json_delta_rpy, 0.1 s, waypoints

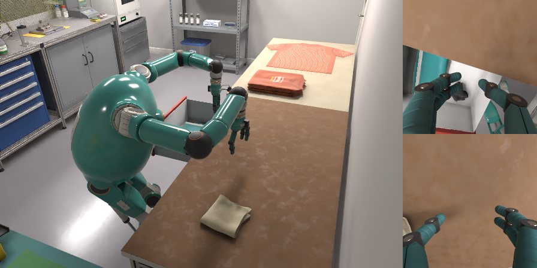R 498 -223 954, 5 6 -100, 64 76 8, 90, tips 0 -54 145, 12 53 146, -12 53 146. L 468 201 904, -2 -8 -100, -24 -97 9, 30, tips 0 24 146, 12 -23 147, -12 -23 147. Base. Camera 220 -1362 1738, 9 84 -53, 99 -12 -3

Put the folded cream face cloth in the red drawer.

{"right": {"position": {"x": -6.2, "y": -9.2, "z": 0.1}, "rotation": {"roll": -0.6, "pitch": 0.2, "yaw": 0.8}, "grip": 0.64, "thumb": {"thumb_x": 0.0, "thumb_y": 6.0, "thumb_z": 0.0}, "index": {"index_x": 0.0, "index_y": -8.0, "index_z": 0.0}, "middle": {"middle_x": 0.0, "middle_y": -8.0, "middle_z": 0.0}}, "left": {"position": {"x": -0.6, "y": 0.9, "z": 0.0}, "rotation": {"roll": 0.0, "pitch": -0.1, "yaw": -0.4}, "thumb": {"thumb_x": 0.0, "thumb_y": 0.4, "thumb_z": -0.1}, "index": {"index_x": 0.0, "index_y": -0.2, "index_z": -0.1}, "middle": {"middle_x": 0.0, "middle_y": 0.3, "middle_z": -0.1}}, "base": {"forward": 0.0, "left": 0.0, "turn_left": 0.1}}
